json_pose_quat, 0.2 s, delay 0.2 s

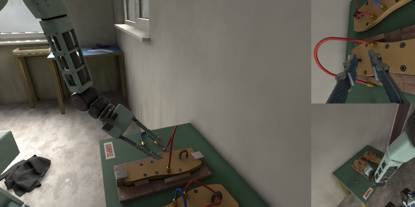R 500 196 851, 80 -26 -54, -60 -47 -65, 28. Base. Camera 478 -281 1251, 3 90 -44, 100 -4 0
{"arm": {"position": [0.500, 0.196, 0.851], "rotation": [0.134, -0.724, 0.498, -0.458], "gripper": 0.028}, "base": [0.000, 0.000, 0.000]}

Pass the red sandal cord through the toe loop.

{"arm": {"position": [0.510, 0.217, 0.865], "rotation": [0.234, -0.530, 0.737, -0.348]}}
